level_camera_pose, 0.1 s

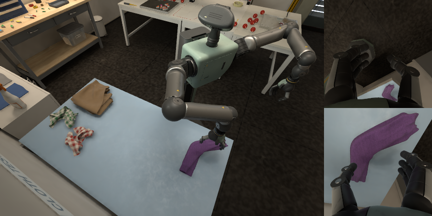R 314 902 403, -1 100 0, 98 1 -18, 102, tips 0 -62 145, 23 59 147, 0 58 147, -23 59 147. L 831 830 732, 0 100 0, 27 0 -96, 43, tips 0 31 145, 23 -30 146, 0 -30 147, -23 -30 147. Base. Camera 1824, 0 80 60, 100 0 0
R578726351499600500598501482102t500500500i500500500m500500500r500500500 L708707433500600500527500404043t500500500i500500500m500500500r500500500 B500500500

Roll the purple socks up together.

R586728355499600500600501491088t500506500i500488500m500489500r500489500 L708707433500600500527500404044m500500499r500500499
